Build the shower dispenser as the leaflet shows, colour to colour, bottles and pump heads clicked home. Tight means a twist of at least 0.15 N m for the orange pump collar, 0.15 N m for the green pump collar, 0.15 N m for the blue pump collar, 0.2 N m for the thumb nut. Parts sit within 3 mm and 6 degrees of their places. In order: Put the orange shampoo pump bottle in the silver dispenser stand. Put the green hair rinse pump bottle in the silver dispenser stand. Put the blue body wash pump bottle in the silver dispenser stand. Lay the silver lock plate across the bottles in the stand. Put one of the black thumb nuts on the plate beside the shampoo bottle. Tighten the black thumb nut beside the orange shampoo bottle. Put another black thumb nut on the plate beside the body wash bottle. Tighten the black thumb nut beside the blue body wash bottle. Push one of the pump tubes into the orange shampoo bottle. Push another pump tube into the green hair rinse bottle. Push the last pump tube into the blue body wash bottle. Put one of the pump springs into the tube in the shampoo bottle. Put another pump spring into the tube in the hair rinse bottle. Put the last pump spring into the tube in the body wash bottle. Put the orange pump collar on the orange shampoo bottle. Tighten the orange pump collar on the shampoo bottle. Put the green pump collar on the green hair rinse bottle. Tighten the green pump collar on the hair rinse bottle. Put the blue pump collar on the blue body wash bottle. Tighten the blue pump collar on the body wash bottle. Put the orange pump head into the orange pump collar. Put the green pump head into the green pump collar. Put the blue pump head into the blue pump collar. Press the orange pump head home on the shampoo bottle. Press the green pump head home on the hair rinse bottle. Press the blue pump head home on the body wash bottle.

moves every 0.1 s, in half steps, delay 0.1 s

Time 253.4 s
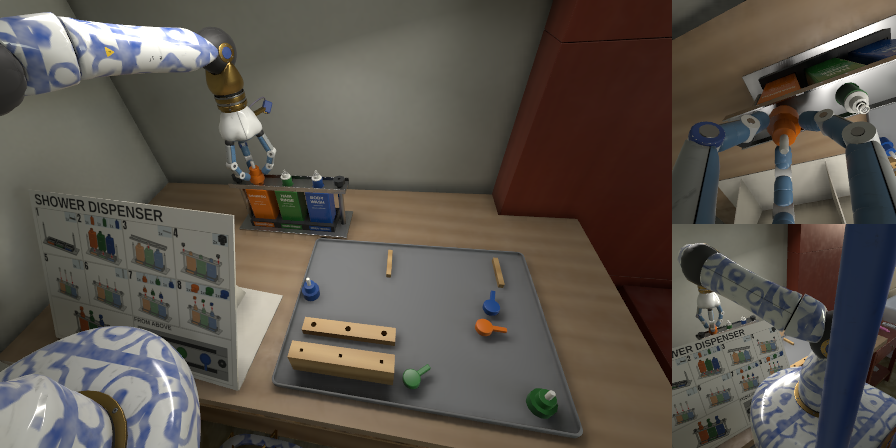C542 R443593403500600500547500412034t500475647i522512646m478511647e399516337

R516438486t500487500i512507501m489508500
R543448461500492500500t500487500i511507501m489507501e505464485
R570466436500484500500e510460481
R589488418500476500500m496502500e519460482
R595506411498470501500e529464487
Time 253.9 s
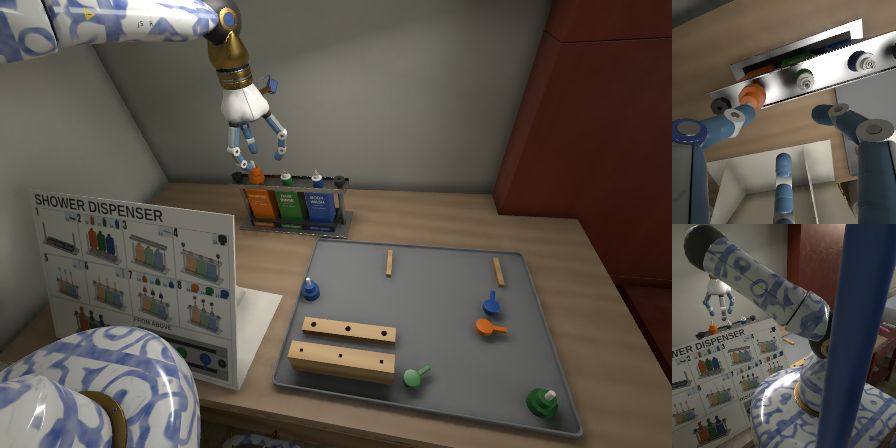C542 R454581393499600501553501415063t500460647i534520647m466519647e401507333

R596520409497468499500e535470491
R596526409497466499500e543476495
R596528409499466498500e550480496
R597528411499468498500e557484498
R597528411499468498500e563488498
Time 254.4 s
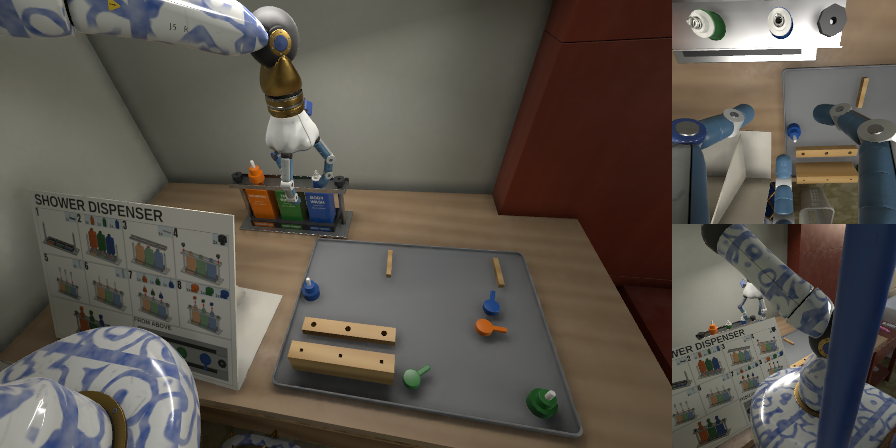C542 R478587370499600501576501435065t500459647i535520647m465520647e411499330

R596528409497468499500
R596528409500468500500
R594528410500468500500
R594528410499466498500
R595526411499466498500e584510490
